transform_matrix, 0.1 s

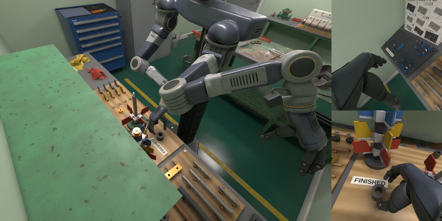R 320 185 72, 3 42 -91, 100 -5 1, 55, tips 15 12 125, 24 81 125, 6 82 125, -10 40 66, -22 39 60. L 179 620 423, 0 0 -100, 2 -100 0, 96, tips 15 12 123, 21 -106 124, 4 -106 125, -13 -107 122, -28 -104 102. Base. Camera 584 617 791, -38 -56 -74, -86 50 7
right matrix: 0.045 0.999 0.027 0.320 0.906 -0.052 0.420 0.185 0.421 0.005 -0.907 0.072; gripper: 0.055; thumb: 0.015 0.012 0.125; index: 0.024 0.081 0.125; middle: 0.006 0.082 0.125; ring: -0.010 0.040 0.066; little: -0.022 0.039 0.060
left matrix: 1.000 0.020 -0.003 0.179 0.020 -1.000 -0.002 0.620 -0.003 0.002 -1.000 0.423; gripper: 0.096; thumb: 0.015 0.012 0.123; index: 0.021 -0.106 0.124; middle: 0.004 -0.106 0.125; ring: -0.013 -0.107 0.122; little: -0.028 -0.104 0.102
base: 0.000 0.000 0.000

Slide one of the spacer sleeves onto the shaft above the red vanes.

right matrix: 0.045 0.999 0.026 0.321 0.906 -0.052 0.420 0.192 0.421 0.005 -0.907 0.055; gripper: 0.047; thumb: 0.015 0.015 0.124; index: 0.024 0.076 0.125; middle: 0.006 0.077 0.125; little: -0.021 0.039 0.059
left matrix: 1.000 0.020 -0.003 0.179 0.020 -1.000 -0.001 0.620 -0.003 0.001 -1.000 0.423
